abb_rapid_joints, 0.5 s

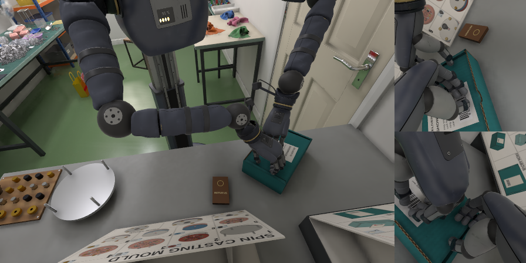R joints 48 12 -83 82 26 -52 41, 504 89 86, 1 1 -100, 78 63 1, 30, tips 15 24 124, 21 68 125, 4 69 125, -12 70 122, -27 72 110. L joints 72 49 -117 103 58 -20 10, 441 154 85, -1 4 -100, -49 87 4, 7, tips 15 -35 125, 21 -57 125, 4 -58 125, -13 -59 122, -28 -61 109. Torso joints 849. Base. Camera 733 -257 634, -63 30 -71, 50 86 -9
T_ROB_R: MoveAbsJ [48.0,11.6,-82.6,82.0,25.8,-51.7,40.9], vmax, fine, tool0;
T_ROB_R: g_MoveTo 29.8;
T_ROB_R: Set_thumb [14.8,24.1,124.0];
T_ROB_R: Set_index [20.9,68.3,125.1];
T_ROB_R: Set_middle [4.2,69.3,125.0];
T_ROB_R: Set_ring [-12.1,69.8,121.8];
T_ROB_R: Set_little [-27.3,72.4,109.7];
T_ROB_L: MoveAbsJ [71.8,49.1,-116.8,103.0,57.7,-20.4,10.0], vmax, fine, tool0;
T_ROB_L: g_MoveTo 7.3;
T_ROB_L: Set_thumb [15.2,-35.4,124.5];
T_ROB_L: Set_index [20.8,-57.2,125.0];
T_ROB_L: Set_middle [4.0,-58.2,124.9];
T_ROB_L: Set_ring [-12.5,-58.9,121.7];
T_ROB_L: Set_little [-27.9,-61.1,109.4];
Set_torso [848.8];
Set_base [0.0,0.0,0.0];

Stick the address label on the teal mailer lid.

T_ROB_R: MoveAbsJ [48.6,17.2,-80.5,92.3,25.1,-56.1,42.5], vmax, fine, tool0;
T_ROB_R: g_MoveTo 65.9;
T_ROB_R: Set_thumb [14.8,7.4,124.0];
T_ROB_R: Set_index [20.9,87.8,125.5];
T_ROB_R: Set_middle [4.2,86.7,125.2];
T_ROB_R: Set_ring [-12.1,86.6,121.8];
T_ROB_R: Set_little [-27.3,88.1,109.7];
T_ROB_L: MoveAbsJ [79.1,58.2,-119.9,112.3,64.2,-23.1,3.7], vmax, fine, tool0;
T_ROB_L: g_MoveTo 44.8;
T_ROB_L: Set_thumb [15.1,-18.0,124.5];
T_ROB_L: Set_index [21.4,-76.6,125.4];
T_ROB_L: Set_middle [3.9,-77.3,125.1];
T_ROB_L: Set_ring [-12.6,-76.3,121.7];
T_ROB_L: Set_little [-27.0,-78.7,109.5];
